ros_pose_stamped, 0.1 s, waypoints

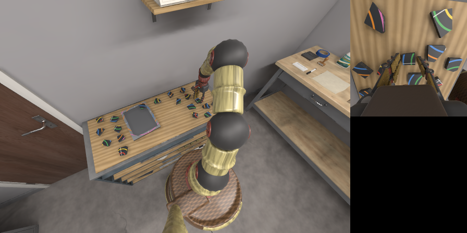R 548 -307 45, 0 0 -100, -99 -14 0, 51. Base. Camera 40 157 870, 46 -23 -86, -44 -90 0
pose: {position: {x: 0.5482, y: -0.3070, z: 0.0449}, orientation: {x: -0.756, y: 0.655, z: -0.001, w: 0.000}}
gripper: {position: 0.0511}
base: {forward: 0.0000, left: 0.0000, turn_left: 0.000}

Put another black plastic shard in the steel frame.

pose: {position: {x: 0.5476, y: -0.3067, z: 0.0444}, orientation: {x: -0.756, y: 0.655, z: 0.000, w: 0.000}}
gripper: {position: 0.0351}
base: {forward: 0.0000, left: -0.0001, turn_left: 0.000}
